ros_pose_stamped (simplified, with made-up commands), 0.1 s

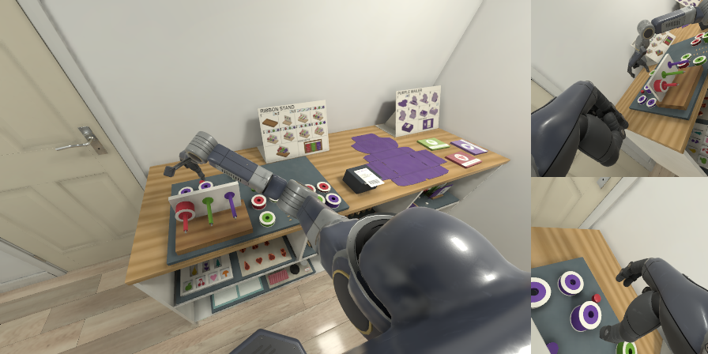R 694 -99 185, 23 -11 -97, 94 27 19, 74, tips 15 3 125, 24 92 126, 6 92 125, -10 40 66, -21 39 60. L 438 344 348, 24 -35 -91, -52 74 -42, 0, tips 21 -44 80, 18 -47 124, 6 -44 74, -10 -40 66, -22 -39 60. Base. Head -33 42. Camera 104 -44 633, 62 -40 -67, -54 -84 0
right_pose: {position: {x: 0.6942, y: -0.0990, z: 0.1847}, orientation: {x: 0.602, y: 0.788, z: 0.025, w: 0.125}}
right_gripper: {position: 0.0744}
right_thumb: {thumb_x: 0.0152, thumb_y: 0.0025, thumb_z: 0.1248}
right_index: {index_x: 0.0239, index_y: 0.0919, index_z: 0.1255}
right_middle: {middle_x: 0.0063, middle_y: 0.0919, middle_z: 0.1254}
right_ring: {ring_x: -0.0098, ring_y: 0.0401, ring_z: 0.0659}
right_little: {little_x: -0.0215, little_y: 0.0389, little_z: 0.0596}
left_pose: {position: {x: 0.4378, y: 0.3444, z: 0.3480}, orientation: {x: -0.294, y: 0.931, z: -0.207, w: 0.064}}
left_gripper: {position: 0.0000}
left_thumb: {thumb_x: 0.0214, thumb_y: -0.0438, thumb_z: 0.0803}
left_index: {index_x: 0.0177, index_y: -0.0470, index_z: 0.1243}
left_middle: {middle_x: 0.0062, middle_y: -0.0436, middle_z: 0.0743}
left_ring: {ring_x: -0.0103, ring_y: -0.0401, ring_z: 0.0661}
left_little: {little_x: -0.0218, little_y: -0.0390, little_z: 0.0600}
base: {forward: 0.0000, left: 0.0000, turn_left: 0.000}
head: {pan: -0.571, tilt: 0.738}

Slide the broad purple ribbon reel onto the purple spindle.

right_pose: {position: {x: 0.7147, y: -0.1130, z: 0.1491}, orientation: {x: 0.604, y: 0.795, z: 0.011, w: 0.054}}
right_gripper: {position: 0.0748}
right_thumb: {thumb_x: 0.0153, thumb_y: 0.0022, thumb_z: 0.1247}
right_index: {index_x: 0.0239, index_y: 0.0920, index_z: 0.1255}
right_middle: {middle_x: 0.0063, middle_y: 0.0923, middle_z: 0.1254}
right_ring: {ring_x: -0.0098, ring_y: 0.0401, ring_z: 0.0663}
right_little: {little_x: -0.0213, little_y: 0.0390, little_z: 0.0600}
left_pose: {position: {x: 0.4378, y: 0.3443, z: 0.3481}, orientation: {x: -0.293, y: 0.931, z: -0.207, w: 0.063}}
left_thumb: {thumb_x: 0.0213, thumb_y: -0.0444, thumb_z: 0.0808}
left_index: {index_x: 0.0169, index_y: -0.0480, index_z: 0.1245}
left_middle: {middle_x: 0.0060, middle_y: -0.0433, middle_z: 0.0744}
left_ring: {ring_x: -0.0103, ring_y: -0.0402, ring_z: 0.0660}
left_little: {little_x: -0.0217, little_y: -0.0390, little_z: 0.0599}
base: {forward: 0.0001, left: -0.0001, turn_left: 0.001}
